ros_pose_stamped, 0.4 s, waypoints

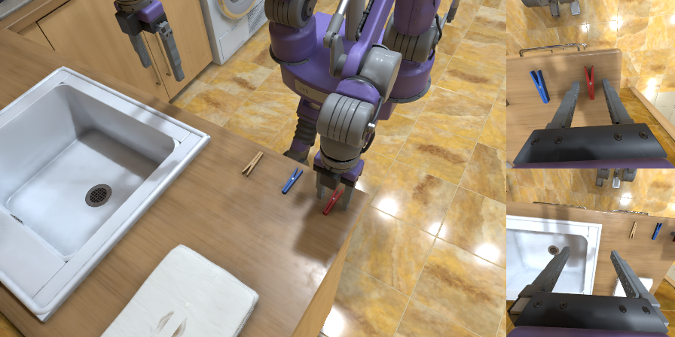R 449 -167 230, 0 0 -100, 0 100 0, 80. L 428 213 16, 0 0 -100, 0 100 0, 44. Camera 801 348 674, -43 -40 -81, -56 82 -10
right_pose: {position: {x: 0.4489, y: -0.1669, z: 0.2303}, orientation: {x: 0.000, y: 1.000, z: 0.000, w: 0.000}}
right_gripper: {position: 0.0800}
left_pose: {position: {x: 0.4278, y: 0.2129, z: 0.0156}, orientation: {x: 0.000, y: 1.000, z: -0.002, w: 0.001}}
left_gripper: {position: 0.0441}

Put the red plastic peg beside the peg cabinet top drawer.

right_pose: {position: {x: 0.4489, y: -0.1668, z: 0.2302}, orientation: {x: 0.000, y: 1.000, z: 0.000, w: 0.000}}
left_pose: {position: {x: 0.4107, y: 0.2129, z: 0.0973}, orientation: {x: 0.000, y: 1.000, z: -0.002, w: 0.001}}
left_gripper: {position: 0.0440}
